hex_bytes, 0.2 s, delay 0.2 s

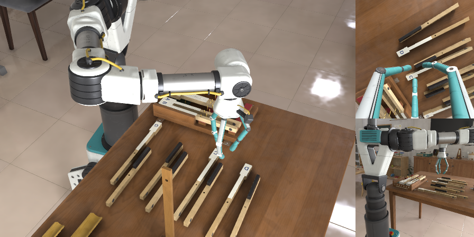R 129 923 921, 1 100 -2, -100 1 -9, 41, tips 0 -18 200, 27 15 200, -27 16 199. Base. Camera 1764, -1 66 75, 100 2 0

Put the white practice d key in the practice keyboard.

9DB7F980C7F37F19C7C47800800800800800800800800800800800800
